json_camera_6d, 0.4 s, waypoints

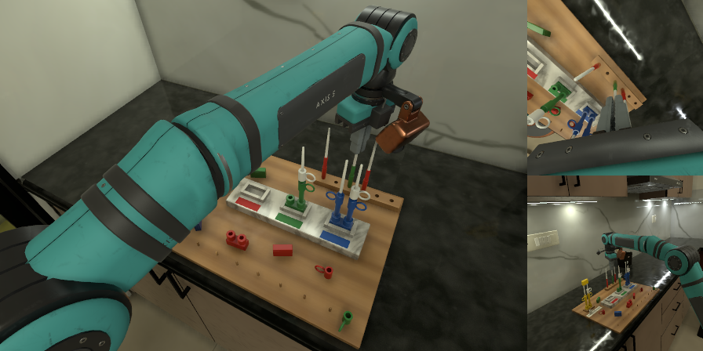R 199 -62 638, 6 69 72, 84 -42 34, 4. Camera 587, -6 -69 -72
{"arm": {"position": [0.199, -0.062, 0.638], "rotation": [-0.537, -0.589, 0.605, 0.842, -0.423, 0.336], "gripper": 0.004}}

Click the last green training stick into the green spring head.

{"arm": {"position": [0.183, -0.096, 0.601], "rotation": [-0.536, -0.589, 0.605, 0.842, -0.424, 0.334], "gripper": 0.000}}
